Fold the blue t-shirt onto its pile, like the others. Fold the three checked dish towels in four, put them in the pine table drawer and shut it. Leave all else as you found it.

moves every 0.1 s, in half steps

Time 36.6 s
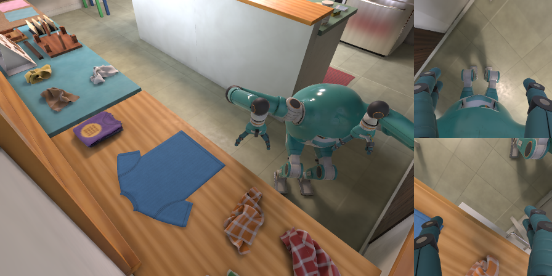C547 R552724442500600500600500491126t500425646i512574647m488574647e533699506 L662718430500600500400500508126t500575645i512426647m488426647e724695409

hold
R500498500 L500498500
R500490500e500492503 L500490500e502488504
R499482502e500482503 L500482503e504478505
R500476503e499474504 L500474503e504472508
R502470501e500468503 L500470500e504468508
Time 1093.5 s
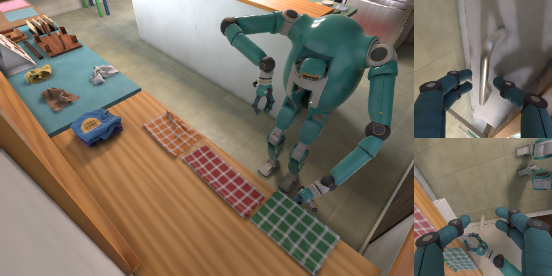C547 R566711488502597477587510549040t500471646i512528647m488528647e527638563 L587771385416546472464413466032t500525645i512475647m488475647e680694435

L496482495498500501500t500486495i500512496m500511497
L496484495t500477491i500518494m500518494
Lt500505502i500498501m500499501
L497496499t500514505
Lm500493503
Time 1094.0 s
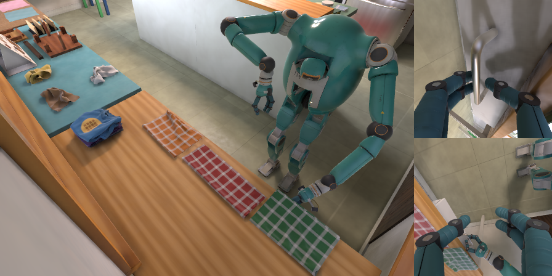C547 R566711488502597477587510549040t500471646i512528647m488528647e527638563 L586769384416546472464413466016t500515644i512483645m488481646e681693434

Lt500512503m500496501
Lt500504501i500502500m500502500
Lt500498500m500504499
Lt500489496i500508497m500509497
Lt500482492i500513495m500514495
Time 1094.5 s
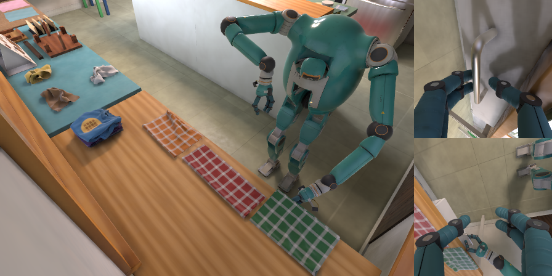C547 R566710488502597477587510549040t500471646i512528647m488528647e527638563 L587768384415545471465412467016t500515644i512483646m488482646e682693434

L497498499502500499500t500501501i500500501m500498501
Lt500506503i500496502m500499501
L501498502t500501501i500499501m500504499
Lt500488494i500511496m500514495
Lt500484493i500514495m500516494
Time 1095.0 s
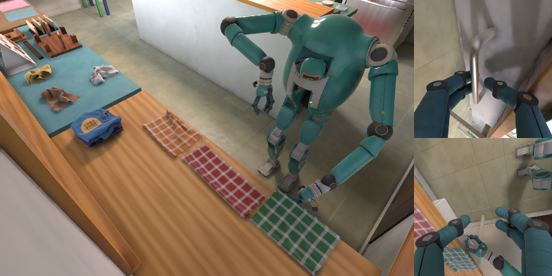C547 R566711488502597477587510549040t500471646i512528647m488528647e527638563 L586768384415545471465413466005t500508642i512488644m488484646e682693434

Lt500490496i500509497m500513495
Lt500489494i500510495m500518492
Lt500488492i500511494m500519491
L501496502t500486492i500514494m500522491
Lm500521491
hold
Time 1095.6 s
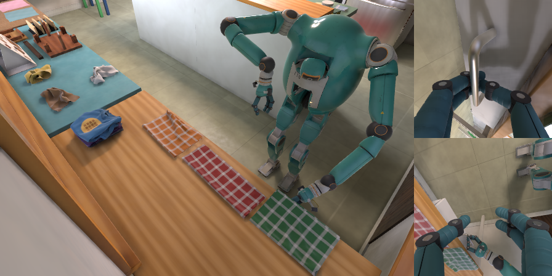C547 R566711488502597477587510549040t500471646i512528647m488528647e527638563 L586768384416545471464413467000t500497638i512496642m488490645e681693434

Lt500488493i500514494m500519491
Lm500520491
hold
Lt500487492i500515493m500521490
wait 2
Lt500487491i500516492m500521490
L503496503
L505498507t500486491
L507500508m500522489
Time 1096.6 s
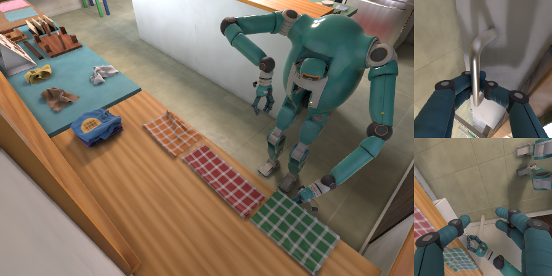C547 R566711488502597477587510549040t500471646i512528647m488528647e527638563 L587769385416545471465413467000t500496639i512497643m488492645e682694434

L508502510
L511502511502500499500
L511504511504500499500t500485490i500516492
L511504511
L511502511
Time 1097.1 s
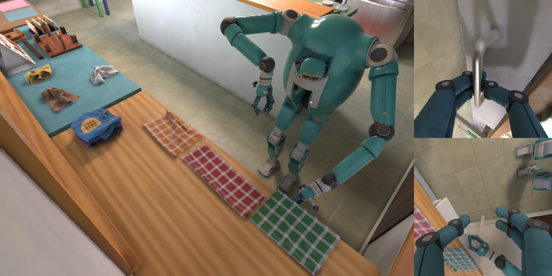C547 R566711488502597477587510549040t500471646i512528647m488528647e527638563 L588769387416546472464413466000t500496639i512497644m488495645e684694434

L513502510i500516491
L513502510m500519490
L513502512
L513502512
L513502510i500517491
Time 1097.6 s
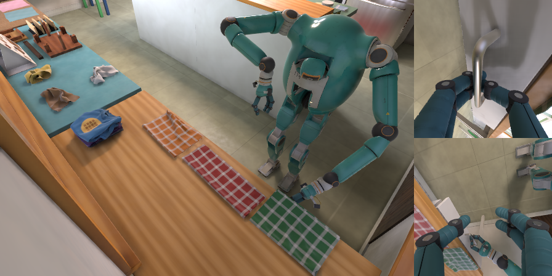C547 R566711488502597477587510549040t500471646i512528647m488528647e527638563 L591769389416546472464413466000t500496640i512497644m488495645e689695435

L513502510
L513502510
L513502510t500484489
L513502510
L513502510
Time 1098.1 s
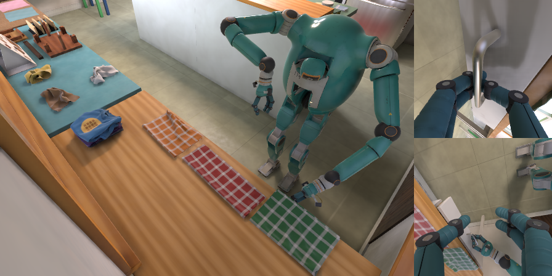C547 R566711488502597477587510549040t500471646i512528647m488528647e527638563 L593769391416546472464413466000t500497640i512498644m488495645e692696436

L513502510
L513502512
L513502512
L513502510
L513502510
